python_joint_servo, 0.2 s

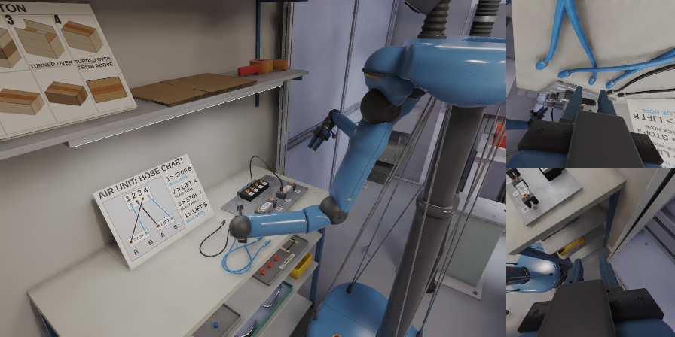R joints 35 29 69 40 -104 -93, 571 -389 118, 26 59 -77, 91 -40 0, 32. L joints 48 10 82 47 -101 82, 450 390 44, 41 -61 -68, 83 56 -1, 32. Torso joints 762. Base. Camera -152 1123 810, 54 -71 -45, -79 -61 0
right.servo_j([0.611, 0.512, 1.210, 0.703, -1.811, -1.624])
right.gripper.move(0.032)
left.servo_j([0.839, 0.172, 1.423, 0.814, -1.770, 1.425])
left.gripper.move(0.032)
torso.move(0.762)
base.move(0.000, 0.000, 0.000)

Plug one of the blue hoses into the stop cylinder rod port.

right.servo_j([0.612, 0.511, 1.213, 0.704, -1.812, -1.623])
left.servo_j([0.807, 0.183, 1.352, 0.807, -1.727, 1.382])
left.gripper.move(0.026)
